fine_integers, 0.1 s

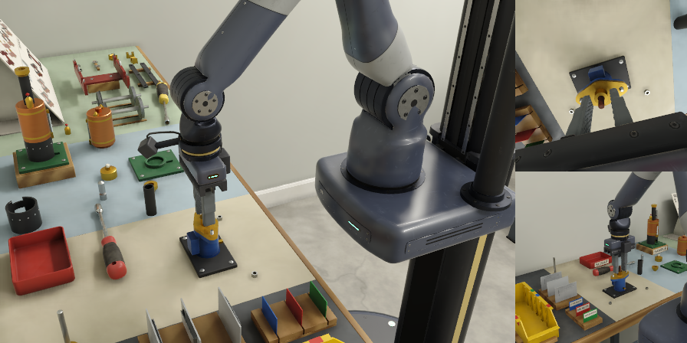R 430 0 953, -1 0 -100, 0 -100 0, 28. Base. Camera 667 758 1519, -35 -78 -52, -91 40 0
43037,32,95278,31382,-11,-138,2815,0,0,0

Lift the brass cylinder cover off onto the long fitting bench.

42975,19,94327,31415,16,-73,2815,-11,1,0
